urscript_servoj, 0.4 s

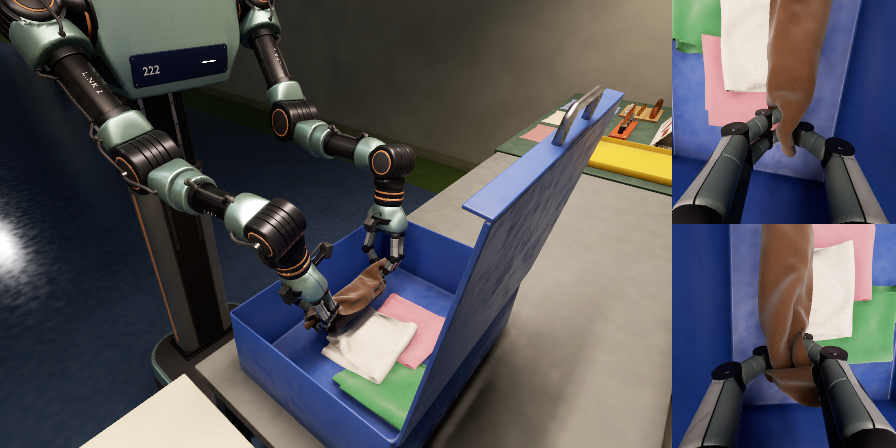R joints 37 -9 54 9 -85 -1, 623 -84 916, 8 29 -95, 99 9 11, 0, tips 0 -10 146, 12 3 147, -12 5 147. L joints 33 -9 61 5 -85 8, 622 109 917, 14 -23 -96, -99 -8 -12, 0, tips 0 8 146, 12 -4 148, -12 -2 147. Torso joints 851. Base. Camera 999 -457 1458, -57 63 -54, 74 67 0
servoj([0.6449, -0.1599, 0.9419, 0.1625, -1.4782, -0.0249]) # right
rq_move(255) # right
set_thumb([0.000, -0.010, 0.146]) # right
set_index([0.012, 0.003, 0.147]) # right
set_middle([-0.012, 0.005, 0.147]) # right
servoj([0.5804, -0.1502, 1.0603, 0.0948, -1.4853, 0.1424]) # left
rq_move(255) # left
set_thumb([0.000, 0.008, 0.146]) # left
set_index([0.012, -0.004, 0.148]) # left
set_middle([-0.012, -0.002, 0.147]) # left
set_torso([0.851])
set_base([0.000, 0.000, 0.0000])

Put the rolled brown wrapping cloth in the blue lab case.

servoj([0.6459, -0.1556, 0.8853, 0.1681, -1.4208, -0.0384]) # right
set_thumb([0.000, 0.023, 0.126]) # right
set_index([0.012, -0.022, 0.132]) # right
set_middle([-0.012, -0.020, 0.133]) # right
servoj([0.5749, -0.1457, 1.0129, 0.1003, -1.4311, 0.1334]) # left
rq_move(254) # left
set_thumb([0.000, -0.023, 0.125]) # left
set_index([0.012, 0.023, 0.132]) # left
set_middle([-0.012, 0.024, 0.132]) # left
set_base([0.000, 0.000, -0.0001])
